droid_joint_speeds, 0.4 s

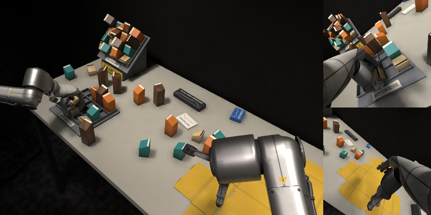R joints 41 95 -21 115 -96 73 -144, 523 -379 264, 0 0 -100, 100 0 0, 104, tips 9 -10 133, 25 112 135, 6 113 135, -11 113 131. L joints 33 72 -48 124 39 -63 60, 602 334 42, 1 1 -100, -100 8 -1, 37, tips 14 -22 134, 27 -75 136, 7 -75 136, -11 -46 60. Torso joints 652. Base. Camera 97 -459 830, 63 43 -65, 60 -80 5

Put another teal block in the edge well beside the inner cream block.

[0.00, 0.00, 0.00, 0.00, 0.00, 0.00, 0.00, 0.00, 0.000, 0.000, 0.000, 0.000, 0.000, 0.000, 0.000, 0.000, 0.000, 0.000, 0.000, 0.000, 0.23, -0.06, 0.03, 0.14, 0.12, -0.35, 0.15, 0.49, -0.003, 0.013, 0.000, -0.002, -0.023, -0.001, 0.000, -0.021, -0.001, 0.000, 0.004, 0.020, 0.000, 0.000, 0.000, 0.000]
